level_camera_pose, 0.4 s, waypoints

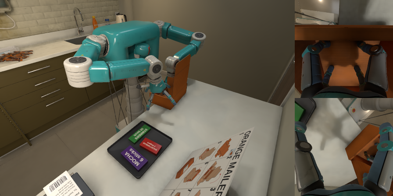R 52 460 640, 17 97 19, 64 -26 73, 126, tips 0 -95 108, 93 0 110, 0 90 113, -96 0 108. L 144 562 849, 1 100 -1, 99 -1 17, 85, tips 0 50 123, 50 0 123, 0 -49 123, -50 0 123. Base. Camera 1377, -2 58 81, 100 3 0
R513615410517597519564474573126t500500500i500500500m500500500r500500500 L536640462501600499599499517085t500500500i500500500m500500500r500500500 B500500500

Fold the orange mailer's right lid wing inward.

R525617413522595520572470563126i502500499m500511491 L536643463502600500598498517090i500500501m500495502r499500501
